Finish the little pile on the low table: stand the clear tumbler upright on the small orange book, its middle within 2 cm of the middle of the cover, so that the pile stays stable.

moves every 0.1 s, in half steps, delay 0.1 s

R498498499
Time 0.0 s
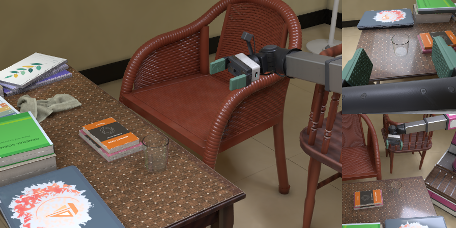C528 R537678643415510449448487585094e592668647

R495500497501502498500
R488500493501504494500
R476504485500510487500
R462508478500514479500
R450512471501518473500
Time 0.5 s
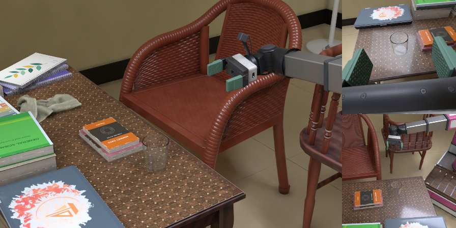C528 R533679641413515453452490587094e591666645

R444514470503522470500
R441514466504524468500
R441516466502524467500
R442518469502524467500
R442520469501524469500
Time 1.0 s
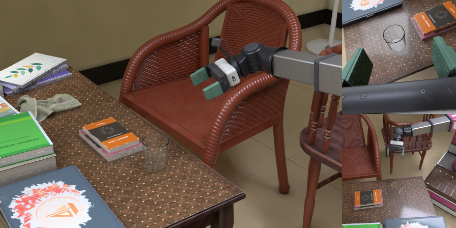C528 R518683633413541471468501595094e579660630

R444520468503522470500
R444522468504522468500
R446524469502522467500
R446528469502524467500
R448530470501524469500
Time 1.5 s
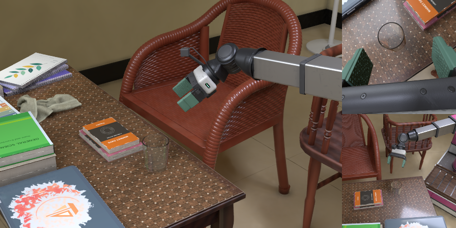C528 R504690625425565489489505599094e561655615

R450534471501524469500
R453538473502522467500
R456544476502522467500
R465548481501522469500
R475552487502522471500
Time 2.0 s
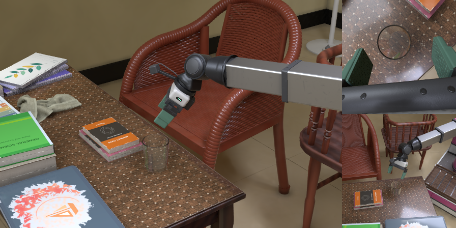C528 R491702617448586505513503599094e537656602

R484544492501516478500
R492530498500510484500
R498516499500506491500
hold
hold
